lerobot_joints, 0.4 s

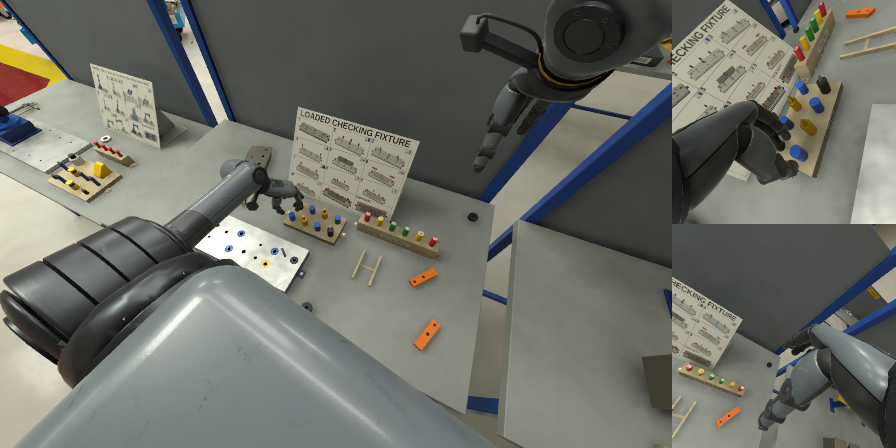R joints 92 50 -57 104 -110 95 -110, 505 12 487, 0 0 -100, 100 0 0, 96, tips 17 -13 122, 29 106 123, 6 107 125, -18 107 121. L joints -18 43 8 103 67 -58 -40, 431 444 75, 0 0 -100, -85 52 0, 33, tips 17 -22 124, 26 -71 125, 6 -71 124, -13 -40 67. Torso joints 837. Base. Camera 109 39 729, 46 31 -83, 56 -83 0
{"right_j1.pos": 92.4, "right_j2.pos": 49.6, "right_j3.pos": -57.0, "right_j4.pos": 103.9, "right_j5.pos": -110.1, "right_j6.pos": 95.2, "right_j7.pos": -109.6, "right_grip.pos": 100, "right_thumb_x.pos": 16.8, "right_thumb_y.pos": -12.7, "right_thumb_z.pos": 121.9, "right_index_x.pos": 29.1, "right_index_y.pos": 105.9, "right_index_z.pos": 123.5, "right_middle_x.pos": 5.6, "right_middle_y.pos": 107.0, "right_middle_z.pos": 124.6, "right_ring_x.pos": -18.0, "right_ring_y.pos": 106.8, "right_ring_z.pos": 121.1, "left_j1.pos": -17.5, "left_j2.pos": 43.0, "left_j3.pos": 8.2, "left_j4.pos": 103.1, "left_j5.pos": 66.9, "left_j6.pos": -58.3, "left_j7.pos": -40.4, "left_grip.pos": 34, "left_thumb_x.pos": 17.2, "left_thumb_y.pos": -21.8, "left_thumb_z.pos": 123.7, "left_index_x.pos": 25.7, "left_index_y.pos": -71.1, "left_index_z.pos": 124.9, "left_middle_x.pos": 5.6, "left_middle_y.pos": -71.4, "left_middle_z.pos": 124.2, "left_ring_x.pos": -13.1, "left_ring_y.pos": -40.4, "left_ring_z.pos": 66.9, "t1.pos": 836.6, "forward.pos": 0.0, "left.pos": 0.0, "turn_left.pos": 0.0}

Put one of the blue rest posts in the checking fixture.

{"right_j1.pos": 92.4, "right_j2.pos": 49.7, "right_j3.pos": -57.0, "right_j4.pos": 104.0, "right_j5.pos": -110.1, "right_j6.pos": 95.2, "right_j7.pos": -109.5, "right_grip.pos": 100, "right_thumb_x.pos": 16.8, "right_thumb_y.pos": -12.7, "right_thumb_z.pos": 121.9, "right_index_x.pos": 29.1, "right_index_y.pos": 105.9, "right_index_z.pos": 123.5, "right_middle_x.pos": 5.6, "right_middle_y.pos": 107.0, "right_middle_z.pos": 124.6, "right_ring_x.pos": -18.0, "right_ring_y.pos": 106.8, "right_ring_z.pos": 121.1, "left_j1.pos": -16.7, "left_j2.pos": 41.4, "left_j3.pos": 6.0, "left_j4.pos": 99.6, "left_j5.pos": 66.5, "left_j6.pos": -55.9, "left_j7.pos": -43.3, "left_grip.pos": 34, "left_thumb_x.pos": 17.1, "left_thumb_y.pos": -22.1, "left_thumb_z.pos": 123.6, "left_index_x.pos": 25.8, "left_index_y.pos": -71.1, "left_index_z.pos": 124.9, "left_middle_x.pos": 5.6, "left_middle_y.pos": -71.9, "left_middle_z.pos": 124.4, "left_ring_x.pos": -13.0, "left_ring_y.pos": -40.4, "left_ring_z.pos": 66.8, "t1.pos": 836.7, "forward.pos": 0.0, "left.pos": 0.0, "turn_left.pos": 0.0}
